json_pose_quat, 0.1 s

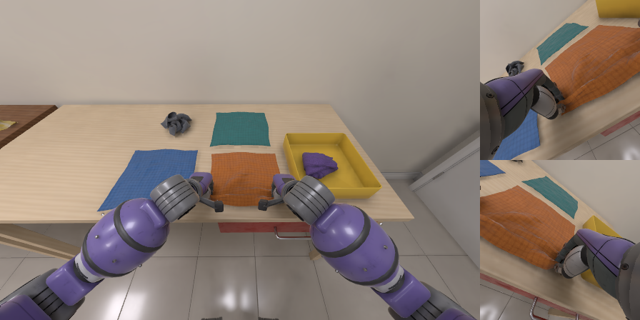R 427 -116 821, 1 1 -100, 100 -4 1, 0, tips 16 43 122, 21 57 125, 4 55 124, -13 53 122. L 435 105 819, 3 0 -100, -100 5 -3, 0, tips 16 -43 122, 21 -57 124, 5 -57 124, -12 -55 122. Base. Head 0 48. Camera 172 0 1290, 67 0 -74, 0 -100 0
{"right": {"position": [0.427, -0.116, 0.821], "rotation": [0.000, 0.723, 0.691, 0.008], "gripper": 0.000, "thumb": [0.016, 0.043, 0.122], "index": [0.021, 0.057, 0.125], "middle": [0.004, 0.055, 0.124], "ring": [-0.013, 0.053, 0.122]}, "left": {"position": [0.435, 0.105, 0.819], "rotation": [0.012, -0.690, 0.724, -0.011], "gripper": 0.000, "thumb": [0.016, -0.043, 0.122], "index": [0.021, -0.057, 0.124], "middle": [0.005, -0.057, 0.124], "ring": [-0.012, -0.055, 0.122]}, "base": [0.000, 0.000, 0.000], "head": [0.002, 0.837]}

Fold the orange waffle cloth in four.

{"right": {"position": [0.432, -0.116, 0.838], "rotation": [0.003, 0.723, 0.691, 0.004], "thumb": [0.016, 0.050, 0.119], "index": [0.021, 0.051, 0.123], "middle": [0.004, 0.054, 0.123]}, "left": {"position": [0.441, 0.104, 0.836], "rotation": [0.005, -0.690, 0.724, -0.005], "thumb": [0.016, -0.048, 0.120], "index": [0.020, -0.052, 0.123], "middle": [0.005, -0.056, 0.123]}}
